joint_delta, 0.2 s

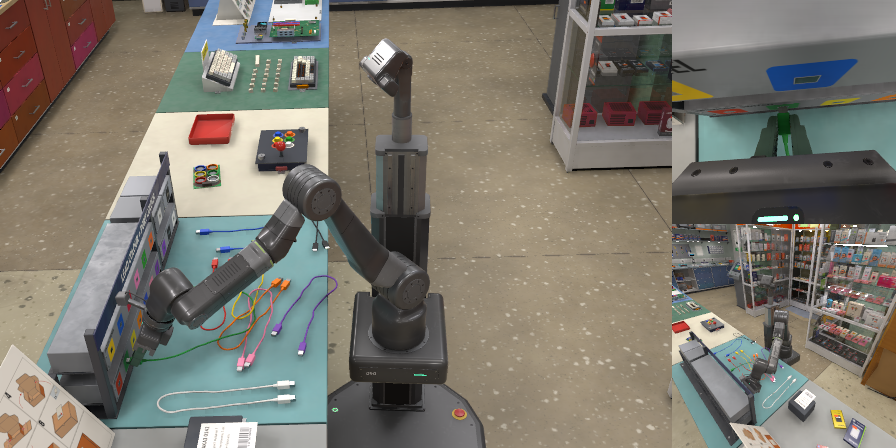R joints 51 42 69 -23 46 47, 380 -600 62, 4 -50 -87, -100 -8 0, 15. Torso joints 315. Base. Camera 1596 -13 1228, -83 -8 -54, -8 100 -3

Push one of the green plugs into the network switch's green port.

R506513485498492497486 B500500500
